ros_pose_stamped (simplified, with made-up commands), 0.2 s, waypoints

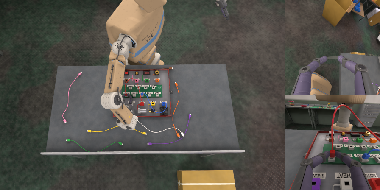R 114 -408 66, -44 80 -41, 88 48 0, 8, tips 0 -14 145, 0 11 146. L 464 350 282, 59 -2 -80, 53 -75 41, 27, tips 0 22 146, 0 -22 146. Base. Camera 461 -776 1437, -17 29 -94, 87 49 0
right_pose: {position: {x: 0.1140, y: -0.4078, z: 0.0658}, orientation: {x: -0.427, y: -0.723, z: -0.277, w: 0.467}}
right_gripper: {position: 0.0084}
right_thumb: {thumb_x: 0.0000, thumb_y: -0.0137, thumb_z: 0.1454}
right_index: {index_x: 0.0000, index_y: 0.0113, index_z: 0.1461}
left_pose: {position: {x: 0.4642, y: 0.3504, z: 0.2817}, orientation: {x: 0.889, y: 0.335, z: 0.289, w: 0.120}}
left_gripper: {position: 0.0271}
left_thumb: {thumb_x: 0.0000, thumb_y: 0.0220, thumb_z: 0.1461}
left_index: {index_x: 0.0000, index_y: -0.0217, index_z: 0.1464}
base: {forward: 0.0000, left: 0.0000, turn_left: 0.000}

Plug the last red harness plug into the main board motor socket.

right_pose: {position: {x: 0.1110, y: -0.4028, z: 0.0531}, orientation: {x: -0.427, y: -0.724, z: -0.278, w: 0.465}}
right_gripper: {position: 0.0000}
right_thumb: {thumb_x: 0.0000, thumb_y: -0.0017, thumb_z: 0.1404}
right_index: {index_x: 0.0000, index_y: -0.0059, index_z: 0.1388}
left_pose: {position: {x: 0.4638, y: 0.3509, z: 0.2819}, orientation: {x: 0.890, y: 0.334, z: 0.287, w: 0.116}}
left_gripper: {position: 0.0268}
left_thumb: {thumb_x: 0.0000, thumb_y: 0.0218, thumb_z: 0.1461}
left_index: {index_x: 0.0000, index_y: -0.0215, index_z: 0.1464}
base: {forward: 0.0001, left: 0.0000, turn_left: 0.000}
